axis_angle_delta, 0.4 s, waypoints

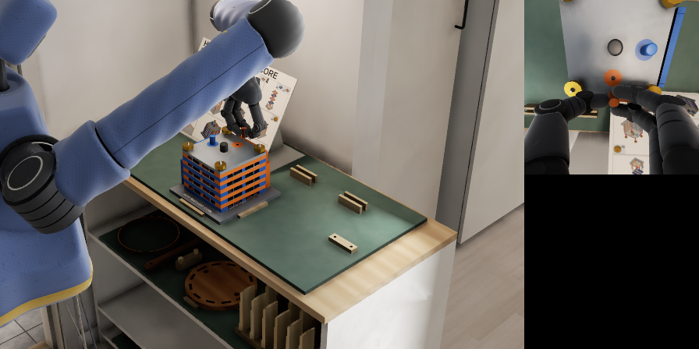R 690 107 176, 0 -1 -100, -24 97 -1, 2, tips 0 -14 158, 15 10 160, -15 9 160. Camera -184 -1652 1247, 40 75 -52, 89 -46 0

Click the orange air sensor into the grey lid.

position: -1.0 -0.3 -0.2; rotation: 0.86 -0.09 0.50 0.3; gripper: 0.0; thumb: 0.0 0.3 -0.2; index: 0.0 -0.4 -0.2; middle: 0.0 -0.1 -0.1
